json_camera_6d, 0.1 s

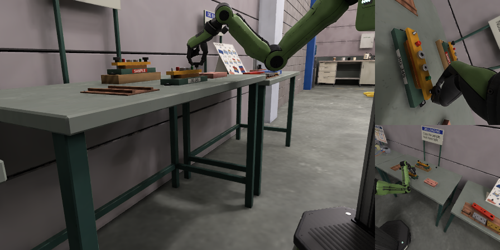R 40 -267 1102, 3 78 63, -100 3 0, 12, tips 15 29 124, 15 66 125, 7 45 63, -10 43 55. Base. Camera 944, -2 -97 -24
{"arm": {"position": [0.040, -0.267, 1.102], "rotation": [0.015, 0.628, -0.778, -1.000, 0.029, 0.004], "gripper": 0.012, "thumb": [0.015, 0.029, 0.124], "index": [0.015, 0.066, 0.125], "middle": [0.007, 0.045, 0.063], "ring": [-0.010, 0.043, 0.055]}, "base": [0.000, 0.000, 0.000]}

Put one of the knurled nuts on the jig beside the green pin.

{"arm": {"position": [0.041, -0.266, 1.103], "rotation": [0.015, 0.629, -0.778, -1.000, 0.029, 0.005], "gripper": 0.000, "thumb": [0.016, 0.048, 0.118], "index": [0.018, 0.048, 0.119], "middle": [0.007, 0.045, 0.063], "ring": [-0.010, 0.042, 0.056]}, "base": [0.000, 0.000, 0.000]}
